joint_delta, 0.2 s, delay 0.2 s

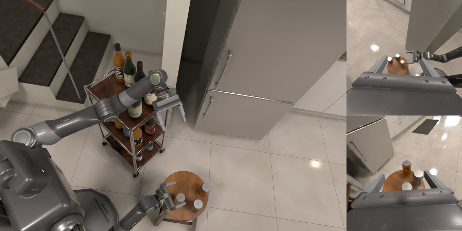R joints 3 4 115 -11 -58 15, 568 -287 748, 86 -19 -47, -21 -98 0, 110. L joints 96 4 39 70 -105 -49, 636 -89 1169, -11 -76 -64, -99 14 0, 92. Torso joints 575. Camera 257 -437 2060, 38 36 -85, 79 -61 10

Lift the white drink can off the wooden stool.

R504503508502487500500 L510502488502500498500 T457
